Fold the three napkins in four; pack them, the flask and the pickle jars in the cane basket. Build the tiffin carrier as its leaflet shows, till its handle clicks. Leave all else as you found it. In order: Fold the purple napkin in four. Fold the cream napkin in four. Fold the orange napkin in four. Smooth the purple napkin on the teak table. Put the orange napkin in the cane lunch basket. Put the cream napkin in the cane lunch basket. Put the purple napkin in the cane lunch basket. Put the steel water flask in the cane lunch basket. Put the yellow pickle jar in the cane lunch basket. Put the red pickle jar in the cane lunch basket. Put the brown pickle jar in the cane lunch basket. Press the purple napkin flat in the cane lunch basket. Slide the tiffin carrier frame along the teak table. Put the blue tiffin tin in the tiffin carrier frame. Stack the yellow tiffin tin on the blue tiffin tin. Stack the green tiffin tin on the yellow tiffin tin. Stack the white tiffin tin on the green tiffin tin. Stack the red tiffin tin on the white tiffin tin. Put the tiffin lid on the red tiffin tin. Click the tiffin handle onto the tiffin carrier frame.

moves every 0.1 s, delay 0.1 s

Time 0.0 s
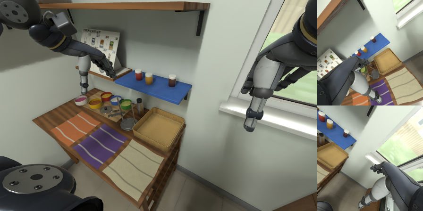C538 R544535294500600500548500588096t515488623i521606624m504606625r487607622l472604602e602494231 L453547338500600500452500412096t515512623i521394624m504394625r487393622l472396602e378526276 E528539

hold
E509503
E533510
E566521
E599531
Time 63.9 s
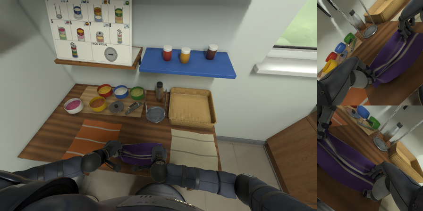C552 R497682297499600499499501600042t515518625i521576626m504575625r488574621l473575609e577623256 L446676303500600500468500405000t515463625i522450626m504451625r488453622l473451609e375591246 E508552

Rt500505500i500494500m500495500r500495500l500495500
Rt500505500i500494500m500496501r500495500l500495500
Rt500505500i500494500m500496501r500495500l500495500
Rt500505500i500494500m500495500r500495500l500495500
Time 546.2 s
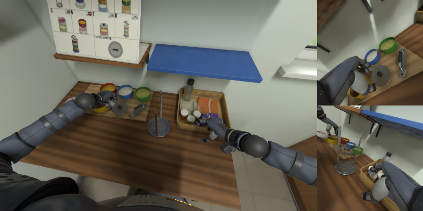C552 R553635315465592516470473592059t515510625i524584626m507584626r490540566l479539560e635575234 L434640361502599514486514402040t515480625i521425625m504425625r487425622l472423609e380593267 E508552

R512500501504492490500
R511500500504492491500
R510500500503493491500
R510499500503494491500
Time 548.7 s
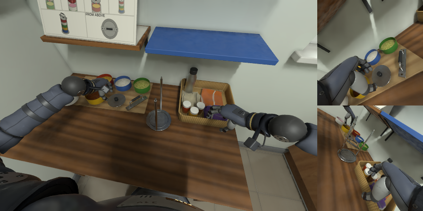C552 R563613315486597520446476580059t515510625i524584626m507584626r490540566l479539560e639557232 L434618361501599514486514402040t515480625i521425625m504425625r487425622l472423609e377584270 E508552

R500501500 L500500500
Re500504500 Le500504501
hold
hold
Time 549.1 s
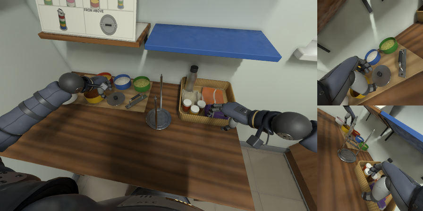C552 R563610316486597520446476581059t515510625i524584626m507584626r490540566l479539560e639557231 L434615361502599514486514402040t515480625i521425625m504425625r487425622l472423609e377584271 E508552

hold
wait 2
Lt500505500i500494500m500498500
Lt500521501i500477498m500485500r500493500l500498500
Lt498538494i500462492m500467495r500480499l499485498
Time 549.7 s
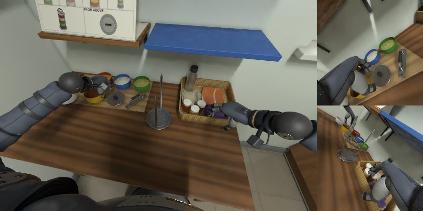C552 R563610316486597520446476581059t515510625i524584626m507584626r490540566l479539560e639557231 L434615361502599514486514402052t514486625i521418625m504422625r487424622l472423609e377584271 E508552

Lt499546485i499457486m500458490r500460492l497467489
Lt500537481i500466483m500463486r500454484l498464483
Lr500466485l498469479
Lt501508492m500486491l500483485
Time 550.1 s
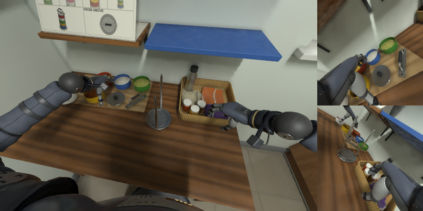C552 R563610316486597520446476581059t515510625i524584626m507584626r490540566l479539560e639557231 L434615361502599514486514402096t514534609i521373609m504376613r487376609l469385594e377584271 E508552

Lr500493495l500490490
Lt501499501i500500501m500497499r500498499l501497497
L502502506
L503504513499500500500t500498502i500502502m500502502r500502502l501501502
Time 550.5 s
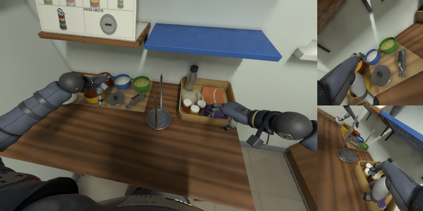C552 R563610316486597520446476580059t515510625i524584626m507584626r490540566l479539560e639557231 L434615362502599514486514402096t515535607i521371608m504370609r487370605l470376585e377584272 E508552

L504506518t500498502
L505507521498500500500i500502502m500502502l501502502
L505507523i500501500m500501500r500503502
L506507525499500500500t500496503i500503502m500502501r500504504l501503503
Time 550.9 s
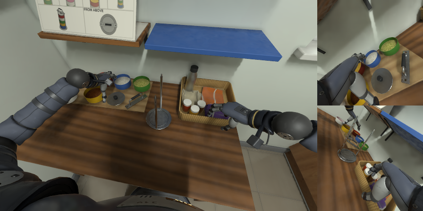C552 R563610316486597520446476581059t515510625i524584626m507584626r490540566l479539560e639557231 L436618371502599511486511402096t515533609i521373609m504372611r487372607l470378587e384589279 E508552

L506508526499500500500t500497503i500504504m500504504
L506508527498500500500t500499501i500501501m500501501r500503503l501502502
L506507527498500500500t500502499i500500501m500501501l500499499
L506507528498500501500t500499501i500501501m500501500l500501501
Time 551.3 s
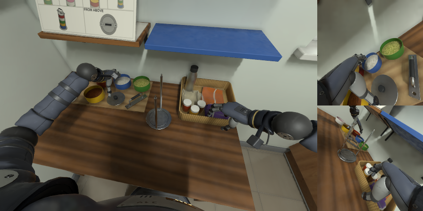C552 R563610316486597520446476581059t515510625i524584626m507584626r490540566l479539560e639557231 L439622382502600508486508401096t515531611i521375611m504374613r487376611l471381590e392592288 E508552

L505506529498500501500t500497502i500504503m500503502
L504506528498500500500i500503502
L504505527498500500500t500497502i500503502m500501501
L504505527498499501500t500501500i499500500m500501501l500499499
